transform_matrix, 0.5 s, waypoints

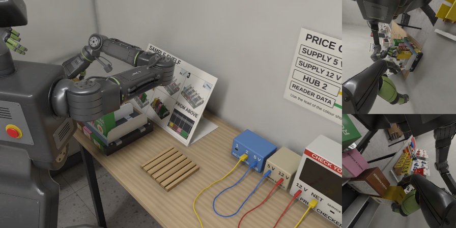R 401 36 189, 31 40 -86, -81 58 -2, 39, tips 15 19 124, 24 73 125, 6 73 125, -10 42 56, -22 42 51. L 478 307 286, 54 -39 -75, 57 82 -1, 69, tips 15 -5 124, 24 -89 125, 6 -89 125, -10 -40 66, -22 -39 60. Base. Camera -616 -603 887, 78 17 -61, 21 -98 0
right matrix: -0.496 -0.811 0.311 0.401 -0.707 0.585 0.398 0.036 -0.505 -0.022 -0.863 0.189; gripper: 0.039; thumb: 0.015 0.019 0.124; index: 0.024 0.073 0.125; middle: 0.006 0.073 0.125; ring: -0.010 0.042 0.056; little: -0.022 0.042 0.051
left matrix: -0.613 0.573 0.543 0.478 0.424 0.819 -0.386 0.307 -0.666 -0.006 -0.746 0.286; gripper: 0.069; thumb: 0.015 -0.005 0.124; index: 0.024 -0.089 0.125; middle: 0.006 -0.089 0.125; ring: -0.010 -0.040 0.066; little: -0.022 -0.039 0.060
base: 0.000 0.000 0.000

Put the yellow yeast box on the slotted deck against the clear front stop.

right matrix: -0.496 -0.811 0.311 0.401 -0.707 0.585 0.398 0.036 -0.505 -0.022 -0.863 0.156; gripper: 0.025; thumb: 0.016 0.038 0.120; index: 0.023 0.063 0.123; middle: 0.006 0.064 0.123; ring: -0.011 0.042 0.056
left matrix: -0.613 0.573 0.543 0.478 0.424 0.819 -0.386 0.307 -0.666 -0.007 -0.746 0.286; thumb: 0.015 -0.004 0.124; index: 0.024 -0.088 0.125; middle: 0.006 -0.090 0.125; ring: -0.010 -0.040 0.065; little: -0.021 -0.039 0.060
